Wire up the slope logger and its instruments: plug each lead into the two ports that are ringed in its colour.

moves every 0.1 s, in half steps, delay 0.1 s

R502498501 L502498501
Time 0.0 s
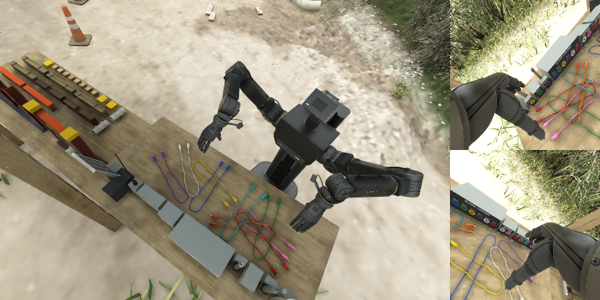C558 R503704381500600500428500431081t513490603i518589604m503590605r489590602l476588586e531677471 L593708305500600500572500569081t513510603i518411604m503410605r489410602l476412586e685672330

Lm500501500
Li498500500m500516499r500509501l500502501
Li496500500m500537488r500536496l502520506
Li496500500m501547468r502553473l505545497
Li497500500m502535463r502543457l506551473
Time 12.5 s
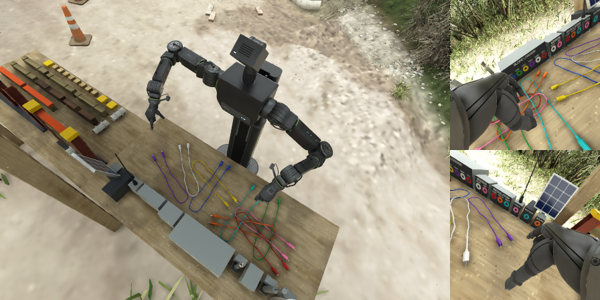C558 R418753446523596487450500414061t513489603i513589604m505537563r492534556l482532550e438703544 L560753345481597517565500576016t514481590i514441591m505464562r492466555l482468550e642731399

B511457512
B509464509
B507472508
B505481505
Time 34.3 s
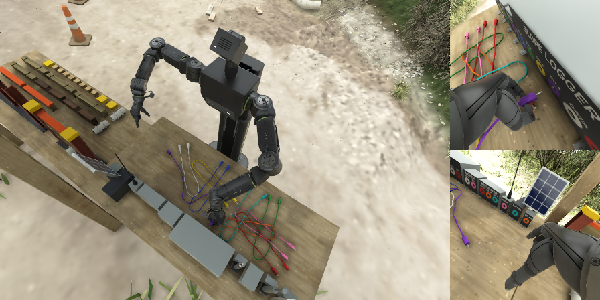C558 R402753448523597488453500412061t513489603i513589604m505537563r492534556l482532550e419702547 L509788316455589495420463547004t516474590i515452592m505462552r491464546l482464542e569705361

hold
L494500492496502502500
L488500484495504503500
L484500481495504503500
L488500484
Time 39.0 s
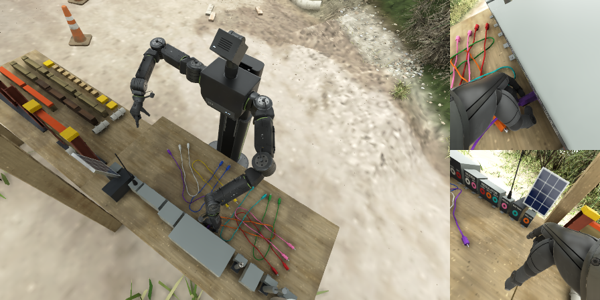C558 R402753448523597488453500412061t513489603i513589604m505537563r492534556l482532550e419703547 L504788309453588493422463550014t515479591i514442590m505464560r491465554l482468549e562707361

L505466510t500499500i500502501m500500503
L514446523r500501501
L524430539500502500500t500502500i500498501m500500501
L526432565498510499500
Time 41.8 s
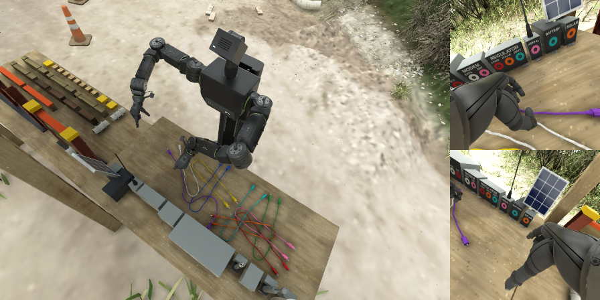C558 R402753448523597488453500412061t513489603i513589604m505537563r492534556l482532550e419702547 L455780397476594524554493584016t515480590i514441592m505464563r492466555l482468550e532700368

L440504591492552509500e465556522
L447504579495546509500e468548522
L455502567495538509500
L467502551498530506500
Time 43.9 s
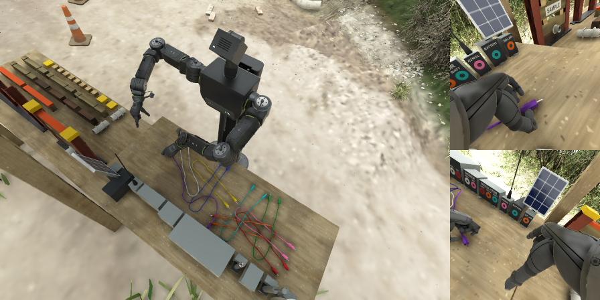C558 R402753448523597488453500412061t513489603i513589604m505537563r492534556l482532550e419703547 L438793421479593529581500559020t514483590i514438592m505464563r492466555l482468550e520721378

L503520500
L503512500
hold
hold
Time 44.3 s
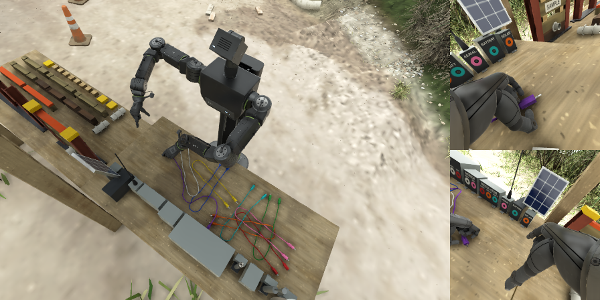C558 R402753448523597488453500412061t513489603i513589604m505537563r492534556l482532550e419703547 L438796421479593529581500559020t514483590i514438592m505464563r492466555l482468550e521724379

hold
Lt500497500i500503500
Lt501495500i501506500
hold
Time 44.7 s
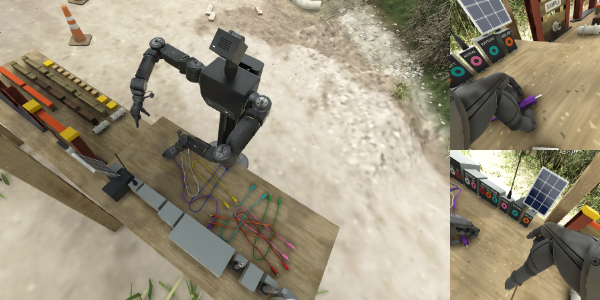C558 R402753448523597488453500412061t513489603i513589604m505537563r492534556l482532550e419703547 L438796421479593529581500559016t514481591i514441592m505464563r492466555l482468550e521724379

Li501506500
Lt500498500i501505500
Li501505500
Lt500498500i500506500
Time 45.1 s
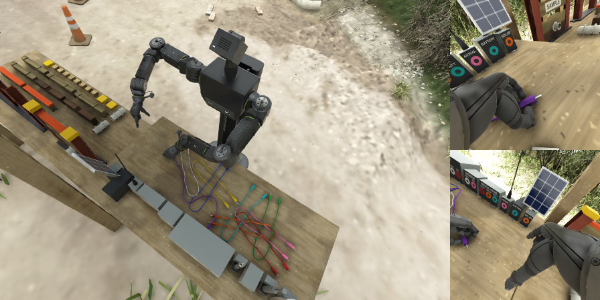C558 R402753448523597488453500412061t513489603i513589604m505537563r492534556l482532550e419703547 L438796421479593529581500559009t514478591i515447592m505464563r492466555l482468550e521724379

Lt500497500i500505500
Lt500496500i500506500
Lt500496498i501505497m500500499
Lt501487493i503513491m500500497r500500498l501499499
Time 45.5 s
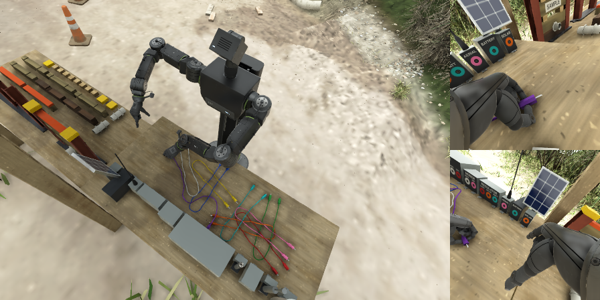C558 R402753448523597488453500412061t513489603i513589604m505537563r492534556l482532550e419703547 L438796421479593529581500559006t514476591i515451593m505464563r492466555l482468550e521724379

Lt503479487i505519484l501500498
Lt503477487i505520484m500500497r500500497l501500498
Lt503477486i505521484m500500497l501500498
Lt503477487r500500498l501500498
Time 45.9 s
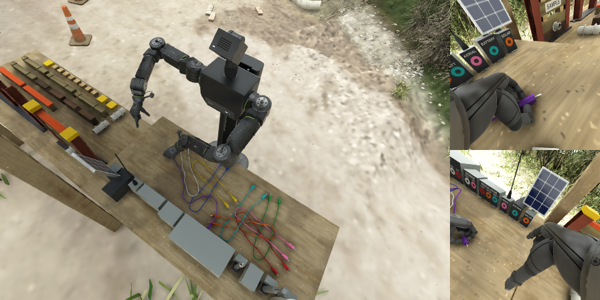C558 R402753448523597488453500412061t513489603i513589604m505537563r492534556l482532550e419703547 L438796421479593529581500559003t514474590i515452591m505463559r492466552l483467547e521724379

Lm500500497r500500498l500500498
Lr500500498l500500498
hold
Lm500500498r500500498l500499498
L502500501
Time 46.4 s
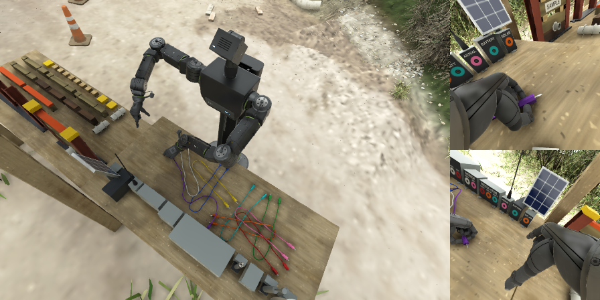C558 R402753448523597488453500412061t513489603i513589604m505537563r492534556l482532550e419703547 L438796421479593529581500559003t514473590i515452591m506463554r492467549l482466544e521724379

hold
Lt504478486m500499498r500499499l500499499
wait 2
L503498500
L503490500r500499499l500499500
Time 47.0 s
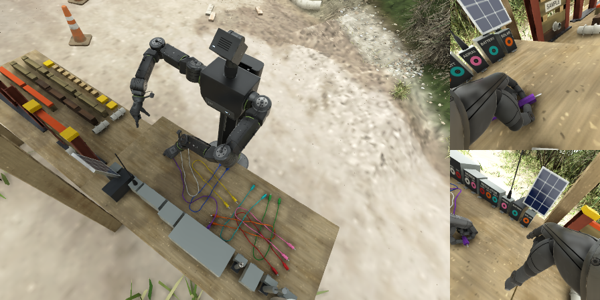C558 R402753448523597488453500412061t513489603i513589604m505537563r492534556l482532550e419703547 L438796421479593529581500559004t515473590i515452591m506462553r492466548l482466543e521724379

L503480500
L503466500
L503454500
L502444501e498462487
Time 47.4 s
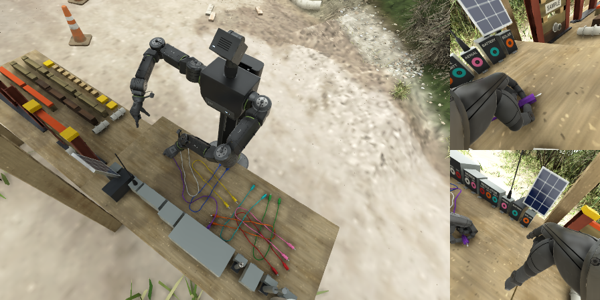C558 R402753448523597488453500412061t513489603i513589604m505537563r492534556l482532550e419703547 L438793421479593529581500559004t515473590i515452591m506462553r492465547l482465543e521722378

L503440503e494456489
L502444501
L503454503
L503470500
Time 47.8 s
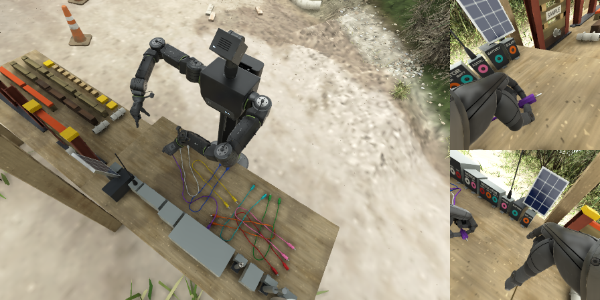C558 R402753448523597488453500412061t513489603i513589604m505537563r492534556l482532550e419703547 L438785421479593529580500559004t515473590i515452591m506462553r492465547l482465543e521716376

L503484500
hold
hold
hold
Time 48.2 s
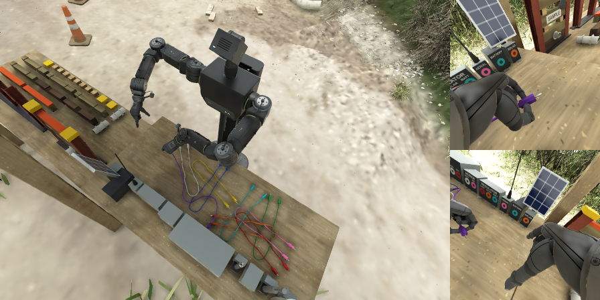C558 R402753448523597488453500412061t513489603i513589604m505537563r492534556l482532550e419703547 L438782421479593529581500559004t515473590i515452591m506462553r492465547l482465543e521714375

B504500500
B514500501
B525501502
B529501503
B523501502
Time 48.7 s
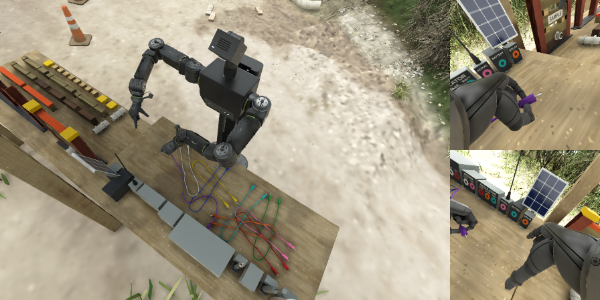C558 R399753443523597487453500412061t513489603i513589604m505537563r492534556l482532550e414703540 L435782415478593529580500560004t515473590i515452591m506462553r492465547l482465543e517714369

hold
hold
hold
hold
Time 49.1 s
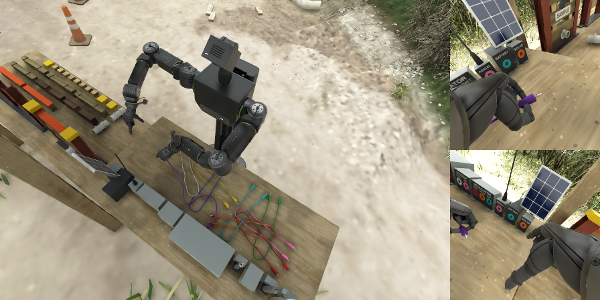C558 R396754437523597488453500412061t513489603i513589604m505537563r492534556l482532550e413703538 L433782410479593529580500560004t515473590i515452591m506462553r492465547l482465543e516714366

hold
hold
hold
hold
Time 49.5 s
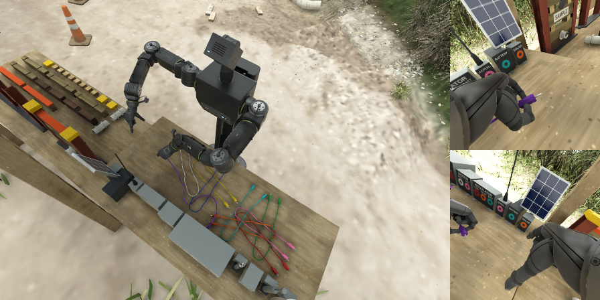C558 R396754438523597488453500412061t513489603i513589604m505537563r492534556l482532550e412703537 L433782410479593529580500560004t515473590i515452591m506462553r492465547l482465543e516714366

hold
hold
hold
L517490483501492498500
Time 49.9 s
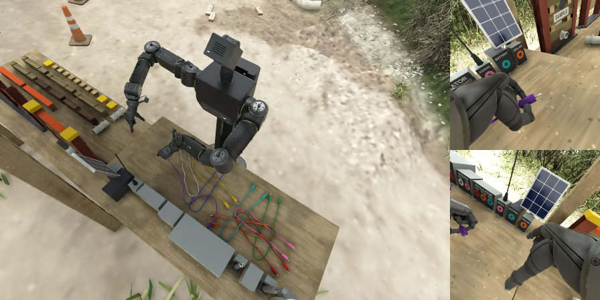C558 R397753438523597488453500412061t513489603i513589604m505537563r492534556l482532550e412703537 L433782411478593529580500560004t515473590i515452591m506462553r492465547l482465543e516714366

L536478465503484497500
L561460439504472495500e555474461
L579450421502462494500e573466452
L594450407504456493500e584460451
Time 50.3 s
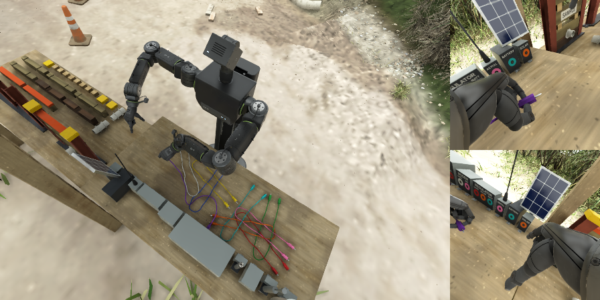C558 R397753438523596488453500412061t513489603i513589604m505537563r492534556l482532550e413703537 L438778405477593528574498567004t515473590i515452591m506462553r492465547l482465543e523711361

L601456399505454491500e596464453
L605468398507454492500e601470460
L608482397507452492500e608476464
L610494397508452494500e611484472
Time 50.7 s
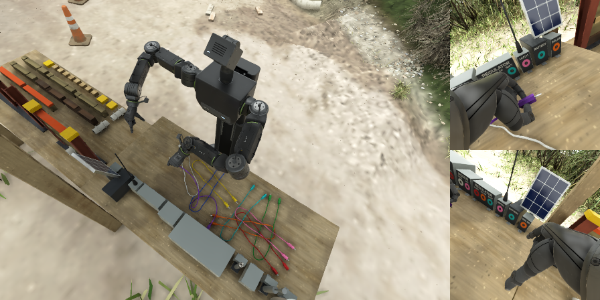C558 R397753438523596488453500412061t513489603i513589604m505537563r492534556l482532550e413703537 L454772390474593525556493583004t515473590i515452591m506462553r492465547l482465543e539706355

L610500397508452494500e613488479
L612504396508452494500e618492486
L613506397508452494500e617490493
L613508397508454494500e616490500
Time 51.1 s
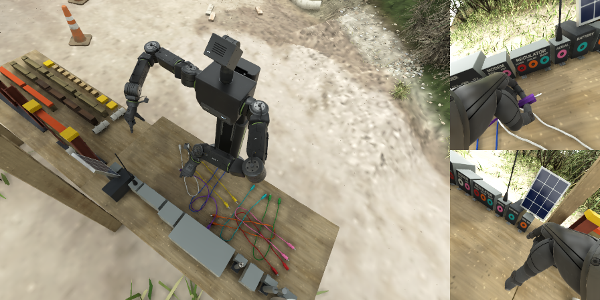C558 R397753438523596488453500412061t513489603i513589604m505537563r492534556l482532550e413703537 L471772373471593522532488594004t515473590i515452591m506462553r492465547l482465543e557705352

L612508398508454497500e615492507
L610508397508454497500e610492513
L610506397508452497500e606490518
L612506396508452497500e597490523
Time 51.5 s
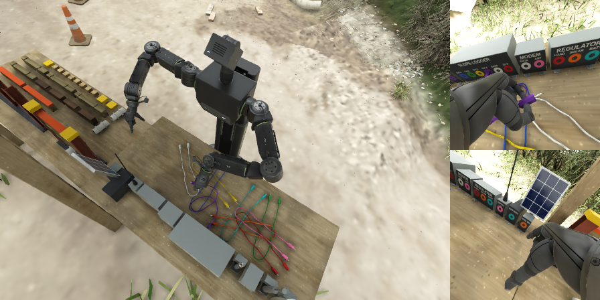C558 R397753438523596488453500412061t513489603i513589604m505537563r492534556l482532550e413703537 L488773357468593519508483598004t515473590i515452591m506462553r492465547l482465543e575703354

L610506397510452498500
L610506397508452499500
L610506397508454499500
L610506397508454499500
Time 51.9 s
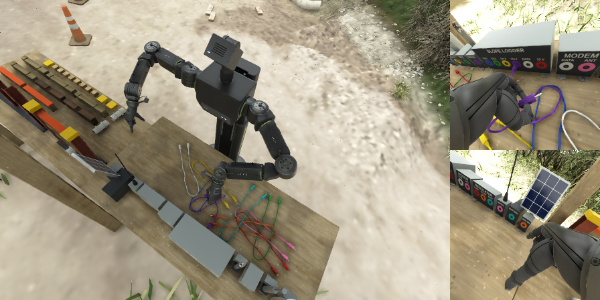C558 R397753438523597488453500412061t513489603i513589604m505537563r492534556l482532550e413703537 L505774341464592515482478596004t515473590i515452591m506462553r492465547l482465543e590703359

L610506397510454501500e556490527
L609506399509452502500
L609506399509452502500
L609506399507452504500
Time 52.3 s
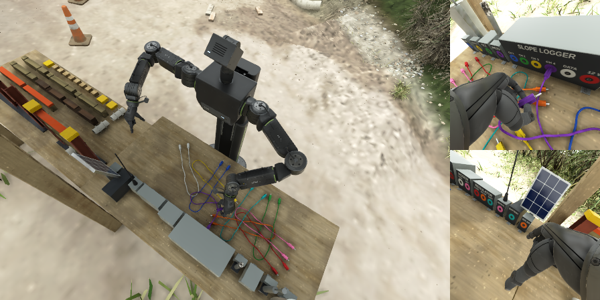C558 R397753438523597488453500412061t513489603i513589604m505537563r492534556l482532550e412703537 L522775324460591510459472587003t515473590i515452591m506462553r492465547l482465543e598702363

L609506399507454504500
L609506399507454504500
L610508397507454504500
L606512396507452504500
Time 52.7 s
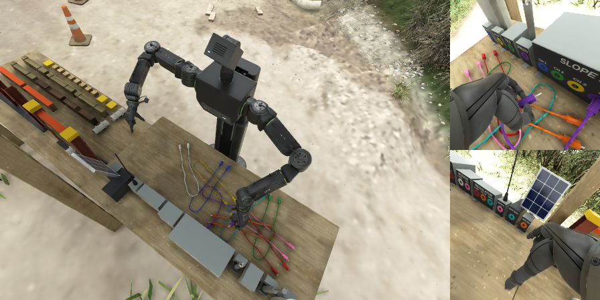C558 R397753438523597488453500412061t513489603i513589604m505537563r492534556l482532550e412703537 L539777308456590504439467572003t515473590i515452591m506462553r492465547l482465543e602702365

L596520398506454505500e476504485
L568536413505460504500
L533548431503470503500
L505550451500480500500
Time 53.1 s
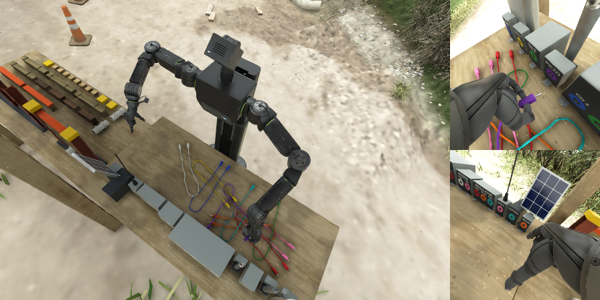C558 R397753438523597488453500412061t513489603i513589604m505537563r492534556l482532550e412703537 L553780292453588497425462554003t515473590i515452591m506462553r492465547l482465543e597704362

L490542465
L487528478
L489514485
L494506492
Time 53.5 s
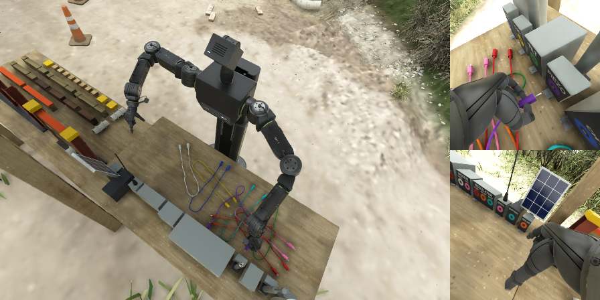C558 R397753438523597488453500412061t513489603i513589604m505537563r492534556l482532550e413703537 L553787286454589494422462549003t515473590i515452591m506462553r492465547l482465543e590707359

hold
hold
hold
hold
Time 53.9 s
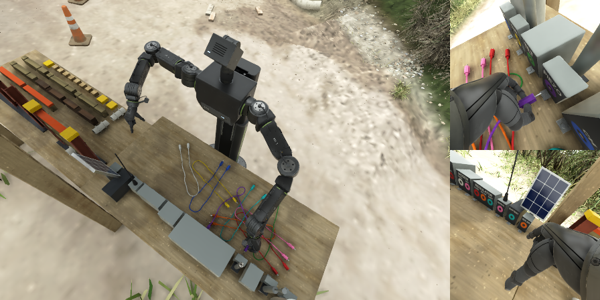C558 R397753438523597488453500412061t513489603i513589604m505537563r492534556l482532550e413703537 L552788286454589494422463550003t515473590i515452591m506462553r492465547l482465543e589707359

hold
L500498503
hold
L500498503
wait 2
L497496495503502500500
L492496488503504500500
L489496482
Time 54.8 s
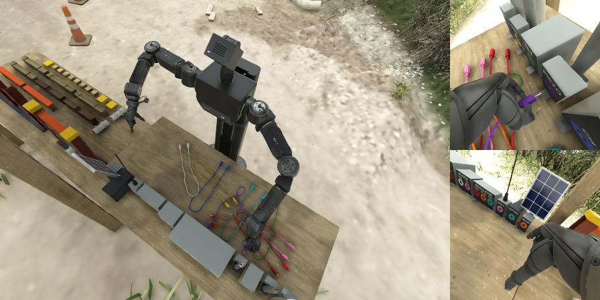C558 R397753438523597488453500412061t513489603i513589604m505537563r492534556l482532550e413703537 L552787285454589494422463550003t515473590i515452591m506462553r492465547l482465543e588707358

L489498485
L492498488
L494498489
L495498490
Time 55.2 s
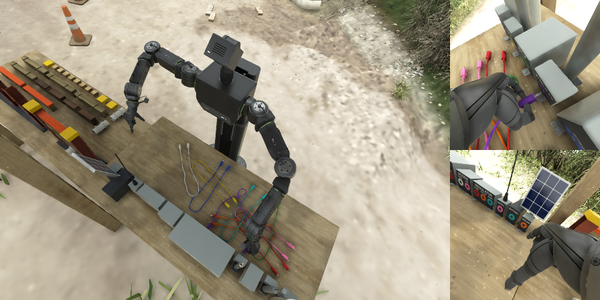C558 R397753438523597488453500412061t513489603i513589604m505537563r492534556l482532550e413703537 L550787283454589496422462550003t515473590i515452591m506462553r492465547l482465543e585708357

L495498490
hold
L497498497
L497498500
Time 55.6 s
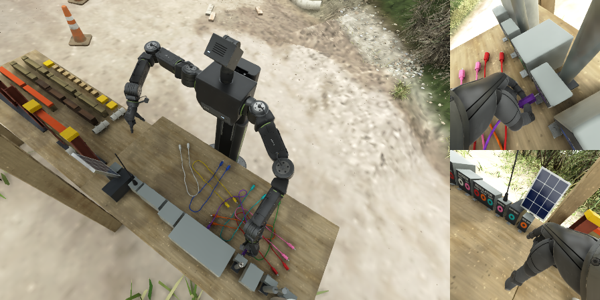C558 R397753438523597488453500412061t513489603i513589604m505537563r492534556l482532550e413703537 L549787281454589496422462550003t515473590i515452591m506462553r492465547l482465543e583709357

hold
hold
L497498497
L494498495
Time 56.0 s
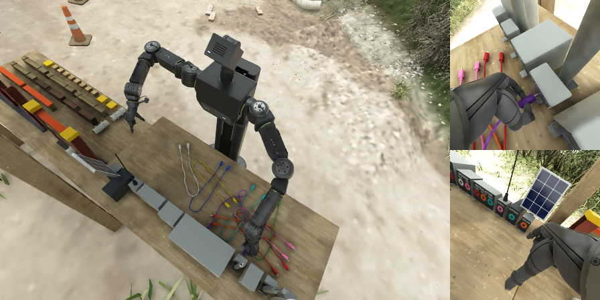C558 R397753438523597488453500412061t513489603i513589604m505537563r492534556l482532550e413703537 L549787281454589496422462550003t515473590i515452591m506462553r492465547l482465543e583709357

L492498493
L491498492
L489498491
L488498492
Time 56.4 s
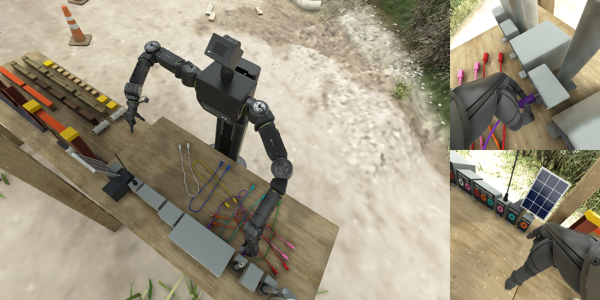C558 R397753438523597488453500412061t513489603i513589604m505537563r492534556l482532550e412703537 L548787280454589496422462550003t515473590i515452591m506462553r492465547l482465543e581709356

L488496492
L488498492
L487498491
L485498490
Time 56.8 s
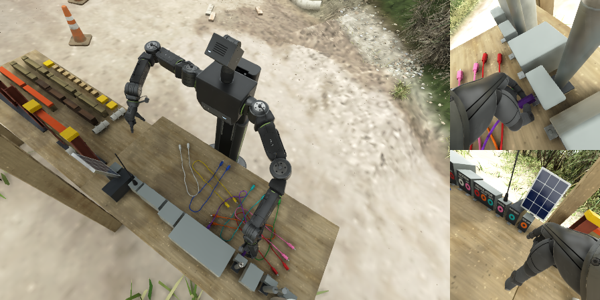C558 R397753438523597488453500412061t513489603i513589604m505537563r492534556l482532550e412703537 L548787279454589495422462550003t514473589i515451591m506462553r492465547l482465543e580710356

L482498490
L482498490
L485498493
hold
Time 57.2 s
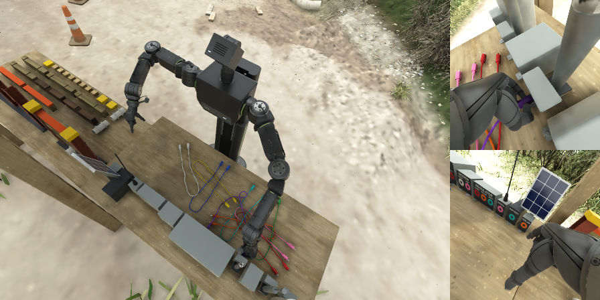C558 R397753438523597488453500412061t513489603i513589604m505537563r492534556l482532550e412703537 L547787278454589495422462550003t514472589i515451592m506462553r492465547l482465543e579710355

hold
hold
L491498498
L497498500
L500498503
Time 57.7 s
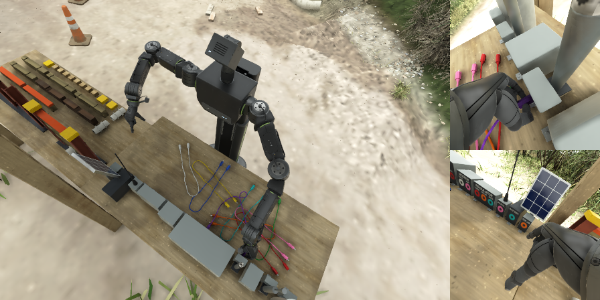C558 R397753438523597488453500412061t513489603i513589604m505537563r492534556l482532550e412703537 L547787278454589495422462550003t513472589i515451592m506462553r492465547l482465543e579710355

L502498504
hold
Lt502483491i504518488r500499500
Lt500494497i501507497
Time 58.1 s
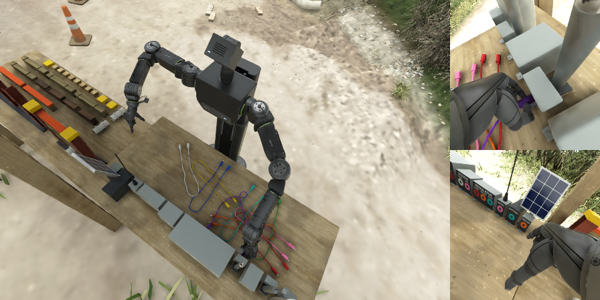C558 R397753438523597488453500412061t513489603i513589604m505537563r492534556l482532550e412703537 L548787279454589495422462550003t515473589i515451592m506462553r492465547l482465543e580710356

L497498500t500501500i500501500r500501500
Li500499500r500501500
L497500500t500502500
Lt500503499i500499499
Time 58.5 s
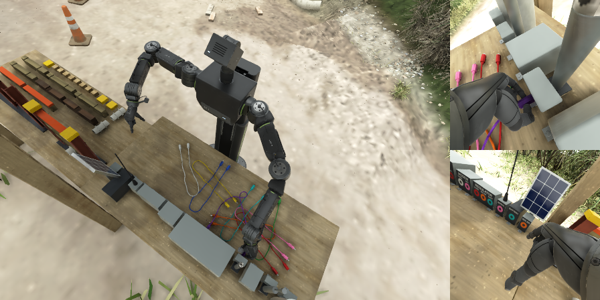C558 R397753438523597488453500412061t513489603i513589604m505537563r492534556l482532550e412703537 L547787278454589495422462550006t514474590i515449592m506462553r492465548l482465543e580710356

L500498503t500506501i500495499m500500501r500500501l500501501
L503484505t500505500i499494499m500501505
L506466511t500501501m500500505r500501505l500501502
L516444524i499499500m500500505r500501504l501501505
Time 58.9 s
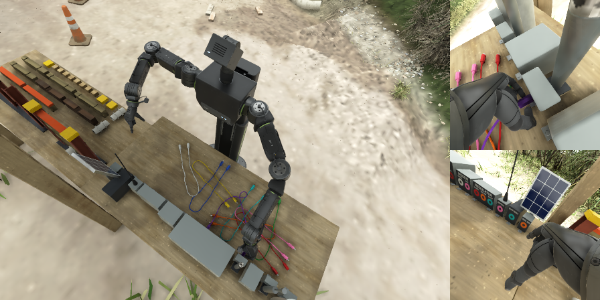C558 R397753438523597488453500412061t513489603i513589604m505537563r492534556l482532550e413703538 L547786279454589496422462550014t514480590i514443591m506463557r492466549l482466544e581709356

L524432539500502500500t500501500i500498500m500500505e567452521
L527432560498508499500r500500502l500500503
L523440581497518497500
L504460590498532496500m500500501r500500502l500500501
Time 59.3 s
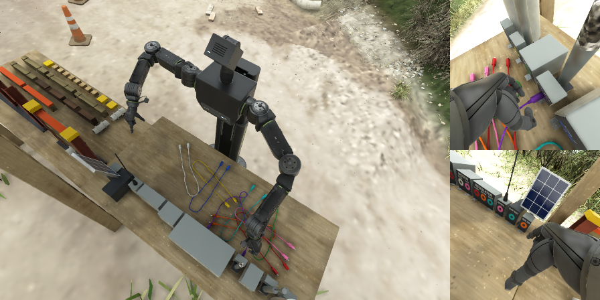C558 R397753438523597488453500412061t513489603i513589604m505537563r492534556l482532550e413703538 L551776286455589496424463553016t514480590i514441591m506463561r492466553l482466549e593702360

L484476592495542496500r499500502l500501501
L468492589495548496500
L458500585495552496500
L454502584495552496500
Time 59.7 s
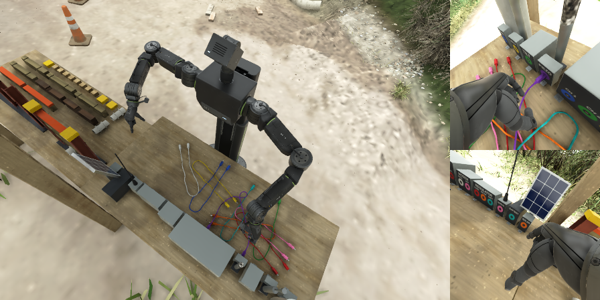C558 R397753438523597488453500412061t513489603i513589604m505537563r492534556l482532550e412703537 L547773300457590504437467571016t514480590i514441591m506463562r491466555l482467550e603701366

L451502584494552498500
L451502584494552498500
L451504584493552499500
L452504583493552499500
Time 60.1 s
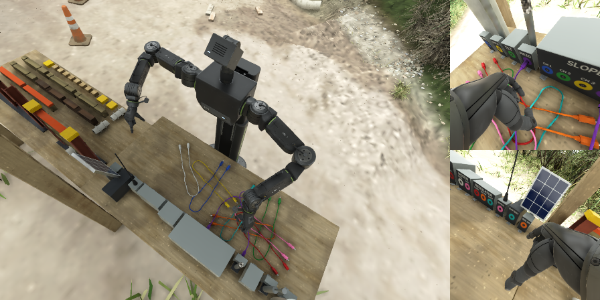C558 R397753438523597488453500412061t513489603i513589604m505537563r492534556l482532550e412703537 L539774313461591512459471587016t514480590i514441591m506463562r491466555l482467550e606701369

L452504583493552499500
L450502581493550499500
L450504581492550501500
L452504580492550501500e504498501
